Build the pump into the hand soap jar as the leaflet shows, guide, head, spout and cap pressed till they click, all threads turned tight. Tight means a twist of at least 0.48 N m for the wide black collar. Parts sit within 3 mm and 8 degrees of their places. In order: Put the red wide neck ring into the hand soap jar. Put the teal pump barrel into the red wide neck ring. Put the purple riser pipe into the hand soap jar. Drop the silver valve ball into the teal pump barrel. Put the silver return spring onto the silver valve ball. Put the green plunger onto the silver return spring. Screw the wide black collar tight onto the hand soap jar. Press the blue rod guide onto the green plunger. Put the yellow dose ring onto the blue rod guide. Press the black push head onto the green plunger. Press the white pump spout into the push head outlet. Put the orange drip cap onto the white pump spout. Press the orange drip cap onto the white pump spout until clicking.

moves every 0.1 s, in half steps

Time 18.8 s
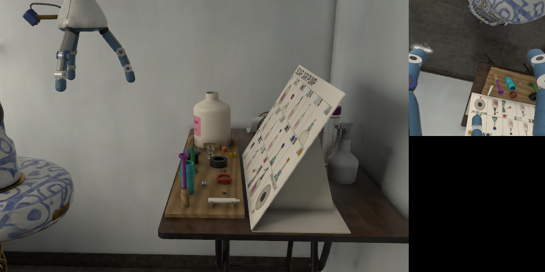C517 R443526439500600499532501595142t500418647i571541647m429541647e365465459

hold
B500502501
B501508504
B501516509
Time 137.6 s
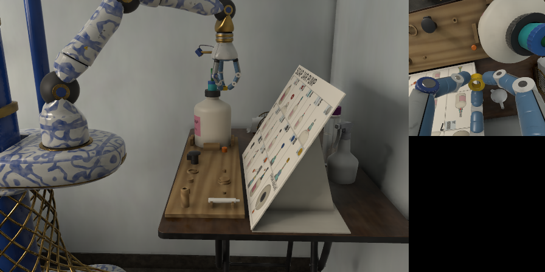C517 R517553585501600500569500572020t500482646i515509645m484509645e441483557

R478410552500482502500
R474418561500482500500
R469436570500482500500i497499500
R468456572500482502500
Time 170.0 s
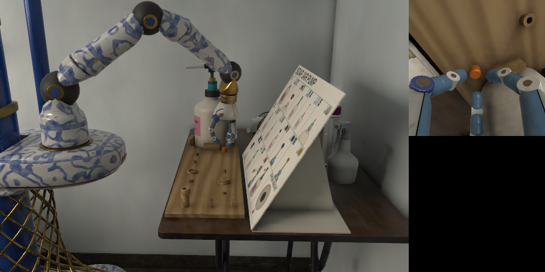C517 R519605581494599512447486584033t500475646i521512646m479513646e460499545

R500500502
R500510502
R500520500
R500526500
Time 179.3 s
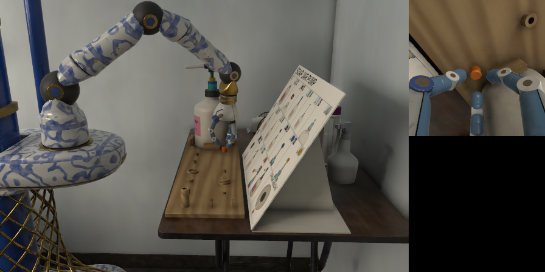C517 R519604581494599512447486584034t500475646i521512646m479513646e460499546

R500494502
R500506502
hold
hold
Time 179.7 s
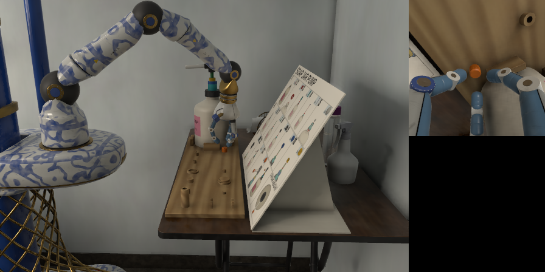C517 R519604581494599512447486584034t500475647i521512646m479513646e460499546

hold
R498510498t500502499
R498522498t500505498i496497498m505497498
R500526500t500502500i499499500m501499500
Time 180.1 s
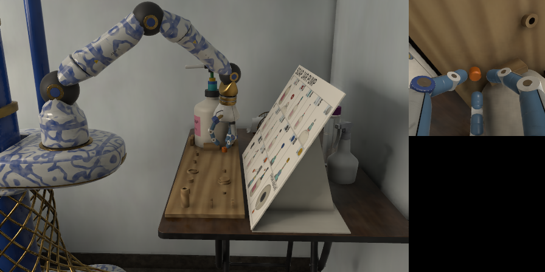C517 R518607581494599512447486584031t500477646i520512646m479512646e461500546

R500526500t500501500i499499500m501499500
R500518500t500503499i495497499m504497499
R500512500t500501500i500500501m500500501
Rt500503499i497498499m504498499
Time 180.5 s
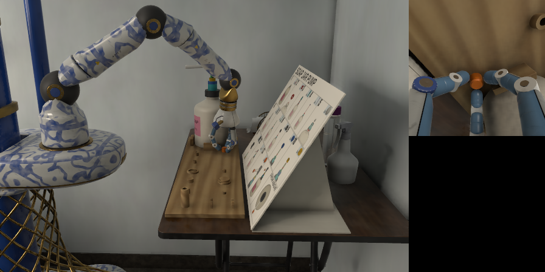C517 R519611581494599512447486584024t500480645i517510645m482510645e462502546

Rt500498501i502502501m498501501
hold
hold
Rt500503501i497498501m503498501
hold
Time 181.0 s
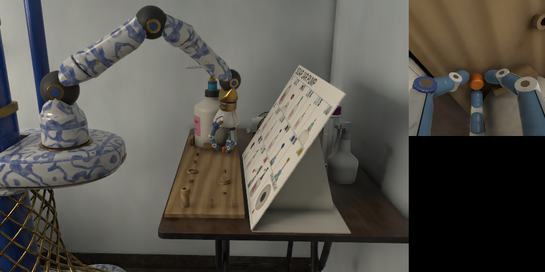C517 R519611581494599512447486584027t500479646i518511646m481511647e462502546

Rt500504500i496497500m504498500
Rt500505500i495497500m505497500
Rt500503499i497498498m504498498
Rt500505497i493496496m507496496
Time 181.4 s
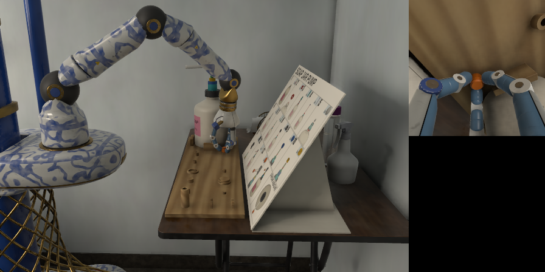C517 R519611581494599512447486584017t500484647i514508647m486508647e462502546

Rt500505497m507496496
hold
R500496500
R500494500
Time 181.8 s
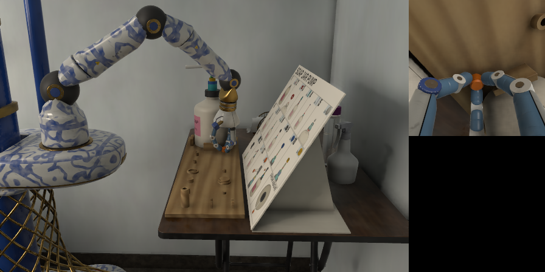C517 R519611581494599512447486584015t500484646i513508646m486508646e462502546

R500488500
R500482500
R500470498500498500500
R499454496500496500500
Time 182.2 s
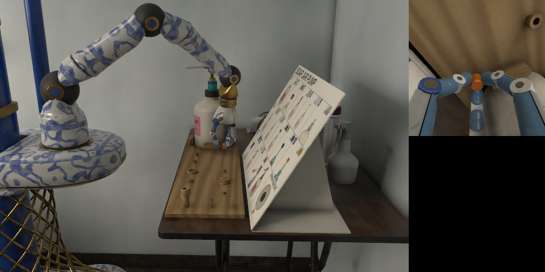C517 R519607581494599512446486583015t500484646i513508646m486508646e461500545

R497434495500494500500
R494414493500492500500e469460496
R490402490496490493500e451446500
R485398489490488480500
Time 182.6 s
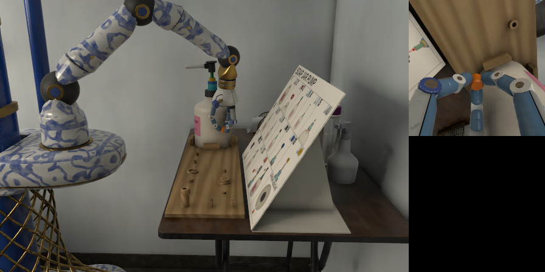C517 R517589579496599511441489580015t500484646i513508646m486508646e453490544

R480396492485488466500
R478396494484488460500
R474398495484488460500
R473400495486488460500
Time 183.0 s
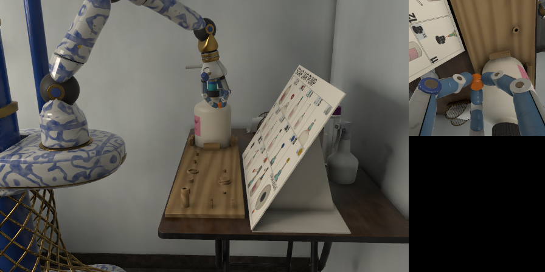C517 R513567577524597501435515574015t500484646i513508646m486508646e431474545

R469400500487488458500
R464402503487490458500
R459406509487490458500
R452410514487490458500
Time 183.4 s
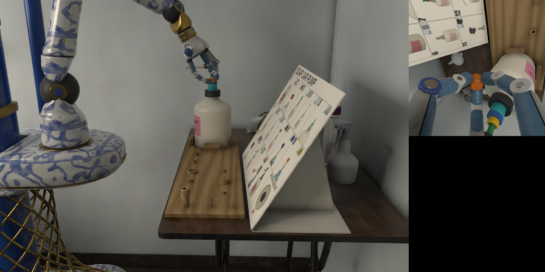C517 R506545578554584496438543566015t500484646i513508646m486508646e406466543

R444418524489488457500
R434432534491488457500
R425454544491490457500
R422478555491490457500
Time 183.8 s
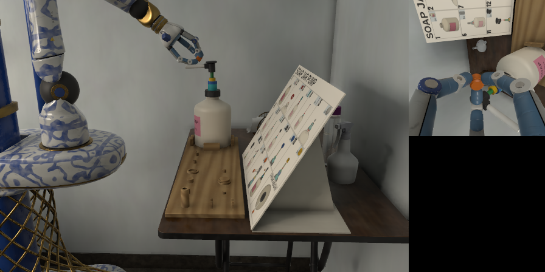C517 R493529585579561496451566557015t500484646i513508646m486508646e384465538

R423506563493492457500
R427530564493494458500
R438544564493494457500i495497498m505496497
R448552564495496456500
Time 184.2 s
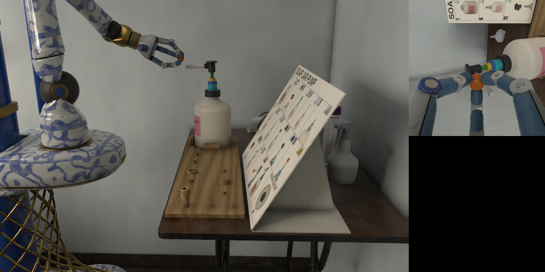C517 R477533599595532499473582551015t500484646i513508646m486508646e387465542

R461546557498498462500
R476532542499500474500
R488518523499500486500
R499510506
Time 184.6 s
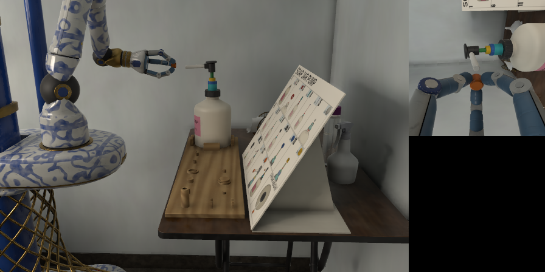C517 R471539609599512500489586550016t500484646i513508646m486507646e413470557

R502504500500502498500
hold
hold
R510506498499508486500
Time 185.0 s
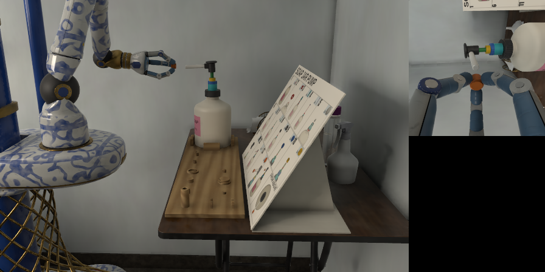C517 R471540609599511500490586550016t500484646i513508646m486507646e414470558

R516512501497514476500
R526510505498510482500
R528502498
R524498495
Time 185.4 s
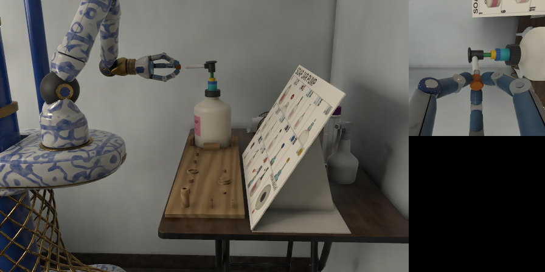C517 R476541609600499493504586550016t500484646i513508646m486507646e424476566

R516500497
hold
R502500500
Ri495496497m506497497
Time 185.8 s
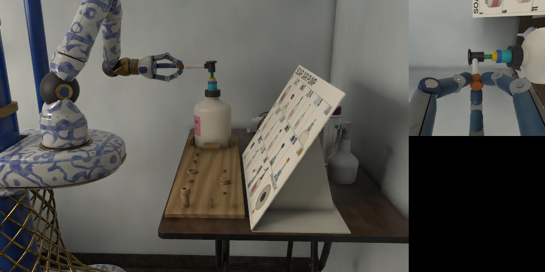C517 R478541609600499493504586550016t500484646i513508646m486507646e425476565

hold
hold
R504500499
R508498498
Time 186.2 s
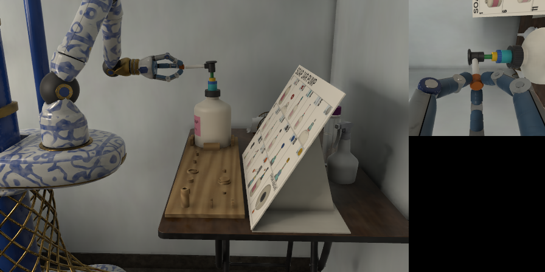C517 R478541609600499493504586550015t500484646i514507646m486508646e425476565

R508498498
R508498498
R510500498
R510500500
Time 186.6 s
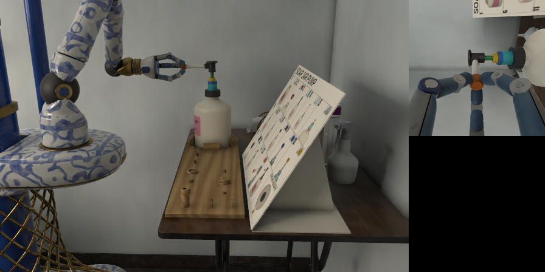C517 R480541608600499493504586550015t500484646i514507646m486508646e425476565

R508500500
R508498498
hold
R504500499i495497498m505497498
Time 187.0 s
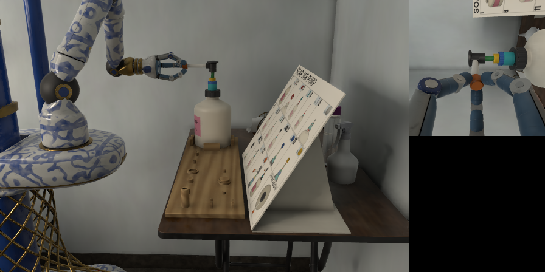C517 R481541608600499493504587550015t500484646i514507646m487507646e425476564

hold
hold
R488502500
R474502503
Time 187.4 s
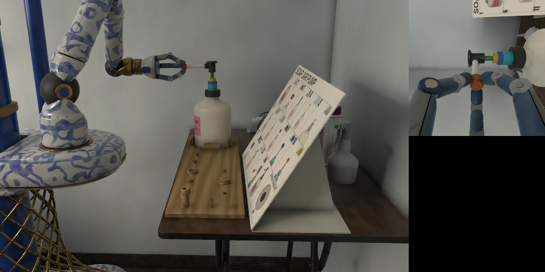C517 R480541609600499493504586550016t500484646i514507646m486508646e425476565

R469502506
R468500505
R466500505
R468502505e480498514
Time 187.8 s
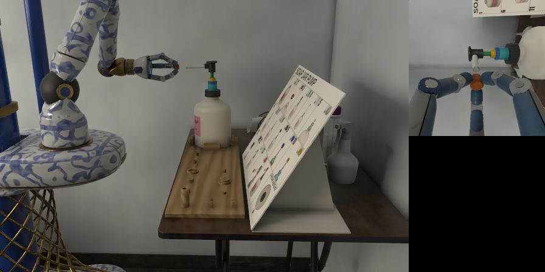C517 R472541610600499493504586550016t500484646i514507646m486508646e423476567

R482502504e482496510
hold
hold
R507496494500500498500
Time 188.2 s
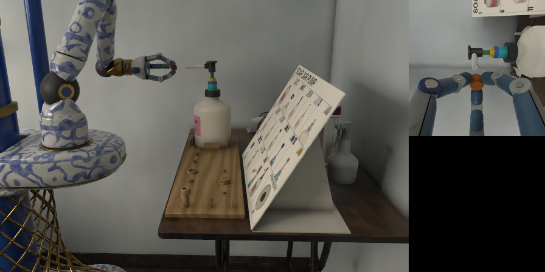C517 R471541610600499493504586550016t500484646i514507646m486508646e421476568

R514496491499502494500
R525496491
R530498496
R524498497
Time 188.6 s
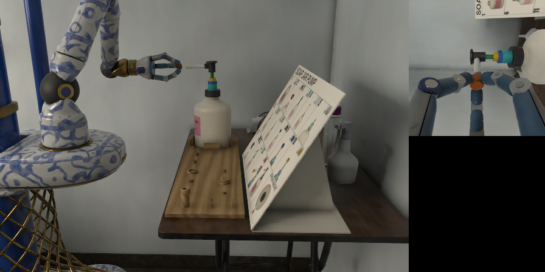C517 R477541608600497492507587550016t500484646i514507646m486508646e422476568

R516500499
hold
hold
Ri494497497m504496498
